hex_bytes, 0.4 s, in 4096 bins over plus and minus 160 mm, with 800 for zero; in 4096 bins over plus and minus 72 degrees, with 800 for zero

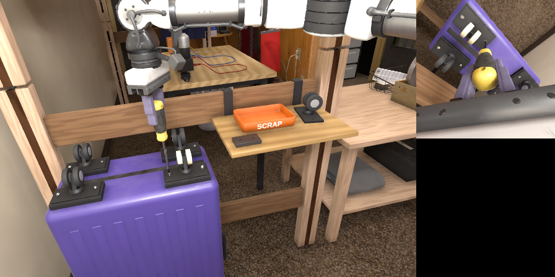R -139 251 579, 1 100 0, -32 0 -95, 31. Base. Camera 1101, -3 48 87, 100 7 0

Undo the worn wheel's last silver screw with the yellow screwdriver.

8157D77D1803807C16C89800800800
